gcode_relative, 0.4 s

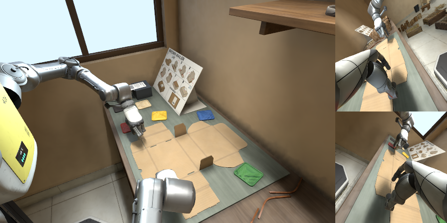R 483 -176 51, 2 11 -99, 18 98 11, 27, tips 15 21 122, 17 80 124, 6 47 81, -11 43 72. L 484 164 51, 2 -11 -99, -17 98 -11, 27, tips 15 -21 122, 17 -80 123, 7 -47 80, -11 -43 72. Base. Camera 362 -557 690, 31 76 -58, 91 -42 -6

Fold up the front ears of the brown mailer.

T1 G91 G1 X1.1 Y-0.2 Z-22.3 A0.0 B0.0 C0.3 S26.2
T2 G91 G1 X-1.0 Y-2.0 Z-22.2 A0.0 B0.0 C0.0 S26.9
